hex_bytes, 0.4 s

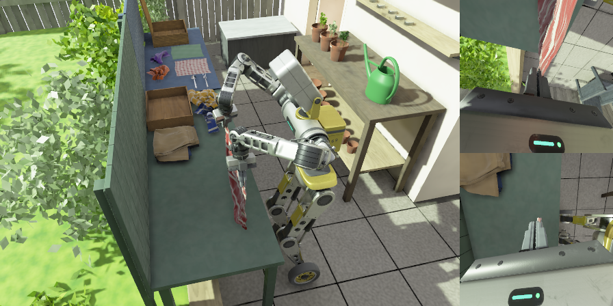R -53 980 1316, -6 94 33, 92 -7 38, 2. L 26 979 913, 6 94 -34, 98 0 19, 2. Base. Camera 2112, -2 66 75, 100 3 0

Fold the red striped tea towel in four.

7DB724934800825804FF985573093A80A8127D9FFE800800800
